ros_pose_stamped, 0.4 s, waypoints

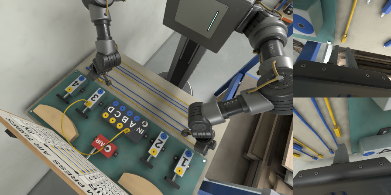R 576 -334 37, 2 -53 -85, 100 4 0, 0. L 556 397 50, -1 53 -85, -100 -1 1, 21. Base. Camera 809 159 768, -37 -20 -91, -59 80 7
right_pose: {position: {x: 0.5758, y: -0.3339, z: 0.0373}, orientation: {x: 0.667, y: 0.692, z: -0.192, w: 0.198}}
right_gripper: {position: 0.0000}
left_pose: {position: {x: 0.5562, y: 0.3974, z: 0.0501}, orientation: {x: -0.682, y: 0.677, z: 0.199, w: 0.192}}
left_gripper: {position: 0.0207}
base: {forward: 0.0000, left: 0.0000, turn_left: 0.000}

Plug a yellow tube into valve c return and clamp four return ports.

right_pose: {position: {x: 0.5761, y: -0.3327, z: 0.0169}, orientation: {x: 0.667, y: 0.692, z: -0.192, w: 0.199}}
right_gripper: {position: 0.0210}
left_pose: {position: {x: 0.5567, y: 0.3931, z: 0.0326}, orientation: {x: -0.682, y: 0.677, z: 0.198, w: 0.192}}
base: {forward: -0.0001, left: 0.0000, turn_left: 0.000}
